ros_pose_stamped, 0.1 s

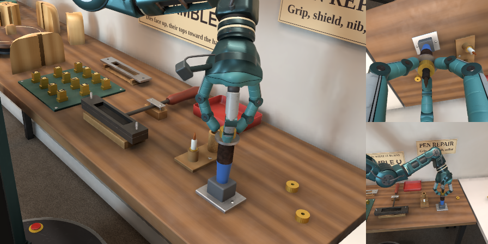R 565 -127 153, 0 1 -100, -18 98 1, 31, tips 0 -24 152, 20 11 152, -21 12 151. Base. Camera 622 -767 507, -18 86 -48, 97 23 5
pose: {position: {x: 0.5654, y: -0.1267, z: 0.1530}, orientation: {x: -0.090, y: 0.996, z: 0.003, w: 0.003}}
gripper: {position: 0.0307}
thumb: {thumb_x: 0.0000, thumb_y: -0.0238, thumb_z: 0.1521}
index: {index_x: 0.0199, index_y: 0.0115, index_z: 0.1516}
middle: {middle_x: -0.0209, middle_y: 0.0121, middle_z: 0.1515}
base: {forward: 0.0000, left: 0.0000, turn_left: 0.000}

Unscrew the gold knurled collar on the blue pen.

pose: {position: {x: 0.5667, y: -0.1270, z: 0.1535}, orientation: {x: 0.142, y: 0.990, z: 0.002, w: 0.001}}
gripper: {position: 0.0318}
thumb: {thumb_x: 0.0000, thumb_y: -0.0242, thumb_z: 0.1520}
index: {index_x: 0.0209, index_y: 0.0125, index_z: 0.1521}
middle: {middle_x: -0.0213, middle_y: 0.0120, middle_z: 0.1519}
